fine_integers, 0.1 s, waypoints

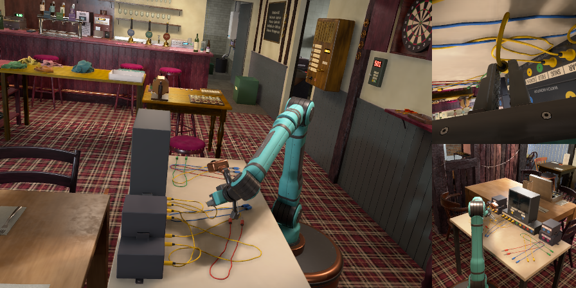R 601 294 77, 28 -69 -67, 92 38 -1, 12. Camera 1056 1527 767, -32 -89 -32, -95 30 12
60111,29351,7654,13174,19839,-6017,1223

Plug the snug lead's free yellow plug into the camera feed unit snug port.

67674,39654,7595,8860,21619,-3966,37
